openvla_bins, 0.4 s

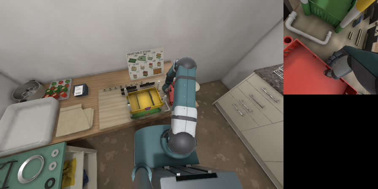R 285 -32 1030, 60 45 66, -80 30 53, 21, tips 15 29 125, 24 66 126, 6 65 125. Base. Head -4 58. Camera 895, 0 -54 -84

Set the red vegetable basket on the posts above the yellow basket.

128 128 128 128 128 128 0 128 134 126 128 125 127 128 125 127 128 128 128 128 128
